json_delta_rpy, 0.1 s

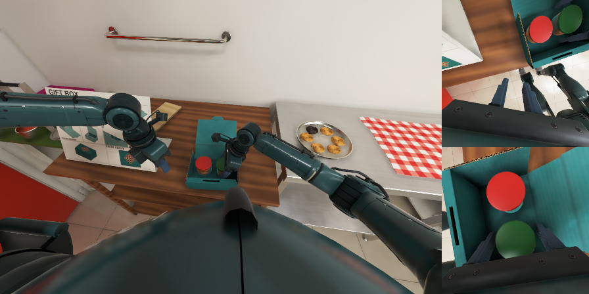R 440 31 831, -1 39 -92, 100 3 0, 82. L 349 215 953, 1 -8 -100, -50 -86 7, 30. Base. Head 5 50. Camera 106 7 1357, 64 6 -77, 9 -100 0

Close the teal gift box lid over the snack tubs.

{"right": {"position": {"x": 0.1, "y": -0.1, "z": 11.9}}, "left": {"position": {"x": 6.7, "y": -8.4, "z": 6.0}, "rotation": {"roll": 0.1, "pitch": -0.5, "yaw": -4.0}, "grip": 0.24}}
